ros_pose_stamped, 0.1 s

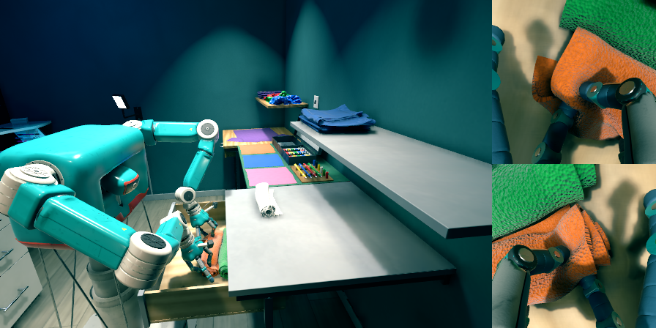R 385 -44 643, 39 10 -92, -80 -45 -39, 9, tips 0 -14 123, 76 0 122, 0 9 122, -76 0 122. L 368 150 641, 39 0 -92, 88 -28 38, 4, tips 0 15 121, 75 0 122, 0 -2 124, -76 0 122. Base. Camera 581 -790 1298, -4 94 -33, 100 3 -3
right_pose: {position: {x: 0.3849, y: -0.0442, z: 0.6428}, orientation: {x: -0.840, y: 0.502, z: -0.145, w: 0.144}}
right_gripper: {position: 0.0092}
right_thumb: {thumb_x: 0.0000, thumb_y: -0.0136, thumb_z: 0.1226}
right_index: {index_x: 0.0757, index_y: 0.0000, index_z: 0.1219}
right_middle: {middle_x: 0.0000, middle_y: 0.0090, middle_z: 0.1222}
right_ring: {ring_x: -0.0755, ring_y: 0.0000, ring_z: 0.1219}
left_pose: {position: {x: 0.3677, y: 0.1497, z: 0.6413}, orientation: {x: 0.782, y: 0.590, z: 0.161, w: 0.121}}
left_gripper: {position: 0.0037}
left_thumb: {thumb_x: 0.0000, thumb_y: 0.0155, thumb_z: 0.1211}
left_index: {index_x: 0.0754, index_y: 0.0000, index_z: 0.1217}
left_middle: {middle_x: 0.0000, middle_y: -0.0016, middle_z: 0.1243}
left_ring: {ring_x: -0.0757, ring_y: 0.0000, ring_z: 0.1220}
base: {forward: 0.0000, left: 0.0000, turn_left: 0.000}

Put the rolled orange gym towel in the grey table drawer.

right_pose: {position: {x: 0.3931, y: -0.0436, z: 0.6416}, orientation: {x: -0.839, y: 0.501, z: -0.150, w: 0.147}}
right_gripper: {position: 0.0000}
right_thumb: {thumb_x: 0.0000, thumb_y: 0.0141, thumb_z: 0.1021}
right_index: {index_x: 0.0760, index_y: 0.0000, index_z: 0.1218}
right_middle: {middle_x: 0.0000, middle_y: -0.0264, middle_z: 0.0891}
right_ring: {ring_x: -0.0759, ring_y: 0.0000, ring_z: 0.1219}
left_pose: {position: {x: 0.3738, y: 0.1502, z: 0.6410}, orientation: {x: 0.781, y: 0.589, z: 0.166, w: 0.125}}
left_gripper: {position: 0.0005}
left_thumb: {thumb_x: 0.0000, thumb_y: -0.0086, thumb_z: 0.1046}
left_index: {index_x: 0.0755, index_y: 0.0000, index_z: 0.1217}
left_middle: {middle_x: 0.0000, middle_y: 0.0364, middle_z: 0.0841}
left_ring: {ring_x: -0.0754, ring_y: 0.0000, ring_z: 0.1221}
